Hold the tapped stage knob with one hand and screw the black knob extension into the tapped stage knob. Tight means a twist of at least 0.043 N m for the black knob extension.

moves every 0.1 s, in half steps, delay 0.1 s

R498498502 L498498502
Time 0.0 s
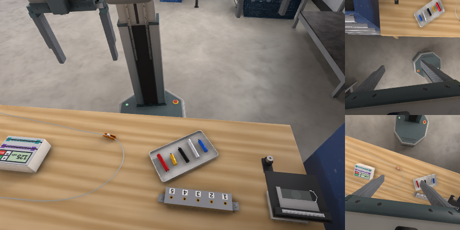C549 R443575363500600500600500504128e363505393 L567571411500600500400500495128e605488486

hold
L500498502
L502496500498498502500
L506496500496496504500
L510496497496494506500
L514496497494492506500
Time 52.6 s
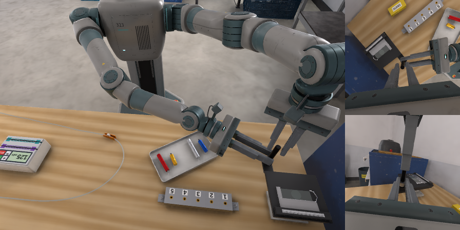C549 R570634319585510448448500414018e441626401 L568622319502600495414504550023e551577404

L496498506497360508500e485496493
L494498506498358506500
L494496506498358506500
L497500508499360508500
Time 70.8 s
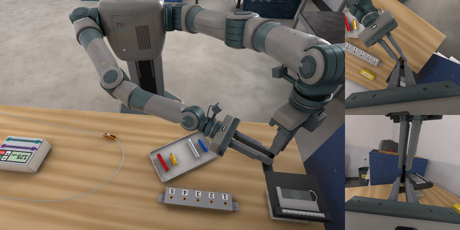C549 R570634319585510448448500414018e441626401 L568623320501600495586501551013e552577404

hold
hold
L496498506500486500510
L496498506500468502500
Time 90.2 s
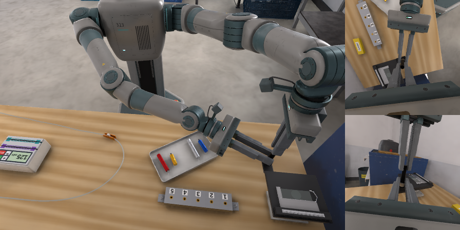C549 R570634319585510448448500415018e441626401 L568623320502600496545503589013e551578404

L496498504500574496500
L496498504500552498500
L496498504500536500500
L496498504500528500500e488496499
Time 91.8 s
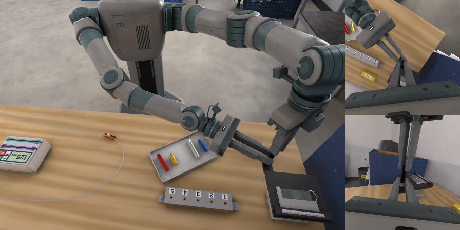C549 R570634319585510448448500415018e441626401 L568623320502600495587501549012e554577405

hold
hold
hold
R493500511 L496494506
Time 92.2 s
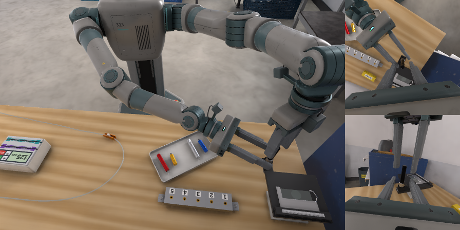C549 R570634319585510448448500415050e441625401 L568623320501600495587502549049e553577405

R483498515 L493484511
R468494525 L487466519
R447482536 L480442532
R427472544 L477422542
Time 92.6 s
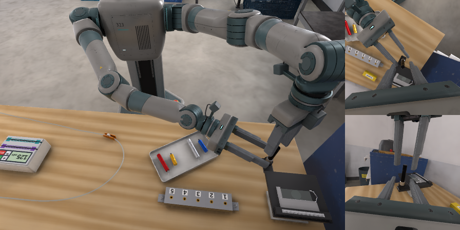C549 R568634321585511448448500415050e438629400 L568620321501600495587501549049e554576405

R418460549 L472414550
R423456544 L470418550
R443462537 L475436544
R464472525 L482458531
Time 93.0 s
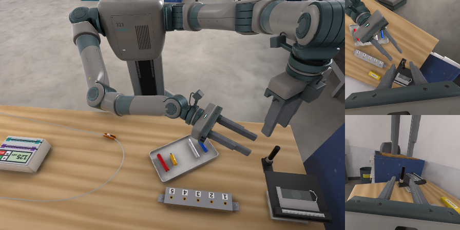C549 R555628328585511448448500415050e423640397 L564607328502600494587501549049e560570411

R481484514
L492492507502500500500
R492500499
L494498500
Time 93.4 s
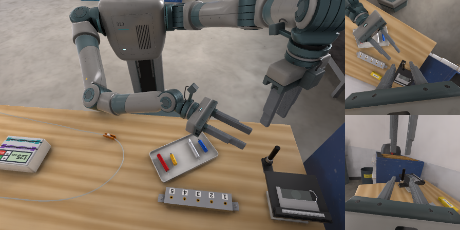C549 R552625331585510448448500415050e419642396 L563603331501600495587502549049e562568414

hold
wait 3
R494502498 L494498500
hold
hold
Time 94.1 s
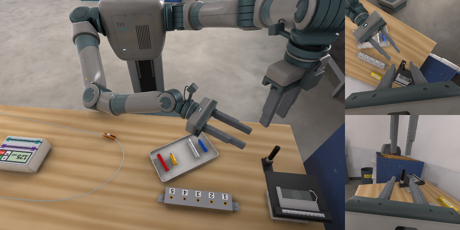C549 R552625331585510448448500415050e418642396 L562603331501600495587501549049e562568413

hold
hold
hold
hold
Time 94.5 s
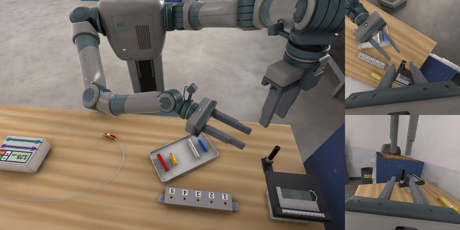C549 R552625331585510448448500415050e418642396 L562603331501600495587501549049e561568413

hold
hold
hold
hold
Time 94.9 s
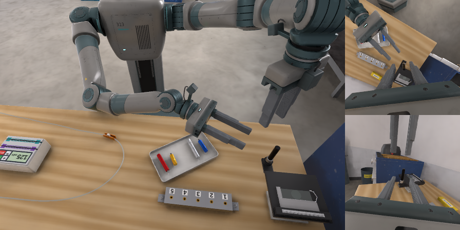C549 R552625331585510448448500415050e418642396 L562603331501600495587501549049e561568413

done
